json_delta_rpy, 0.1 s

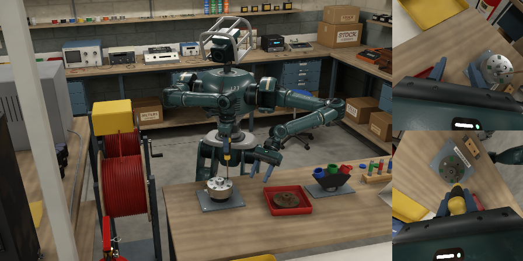R 454 108 253, 0 0 -100, -100 1 0, 29. L 492 249 154, 66 -25 -70, -35 -94 0, 52. Base. Camera 1789 441 962, -86 -30 -42, -32 95 -3

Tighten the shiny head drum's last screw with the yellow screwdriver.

{"right": {"position": {"x": 0.7, "y": 0.0, "z": 0.5}, "rotation": {"roll": 0.0, "pitch": 0.0, "yaw": 12.2}, "grip": 0.00}}
